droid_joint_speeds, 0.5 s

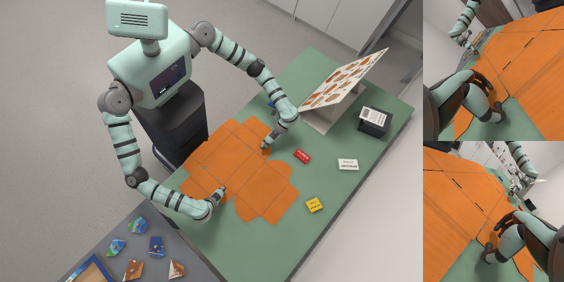R joints 49 37 -38 62 120 -85 -53, 536 -174 15, 0 11 -99, 0 99 11, 18, tips 14 18 90, 14 61 91, 5 37 63. L joints 49 37 -38 61 121 -85 -54, 536 180 15, 0 -11 -99, 0 99 -11, 19, tips 13 -18 90, 14 -61 92, 5 -37 63. Torso joints 268. Base. Camera 704 -328 1143, -31 27 -91, 72 69 -4

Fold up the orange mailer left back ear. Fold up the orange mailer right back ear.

[-0.01, -0.06, 0.01, -0.13, -0.02, 0.01, -0.11, 0.77, 0.000, 0.000, 0.000, 0.000, 0.000, 0.000, 0.000, 0.000, 0.000, 0.00, -0.08, 0.00, -0.14, -0.03, 0.02, -0.11, 0.77, 0.000, 0.000, 0.000, 0.000, 0.000, 0.000, 0.000, 0.000, 0.000, 0.000, 0.000, 0.000, 0.000]
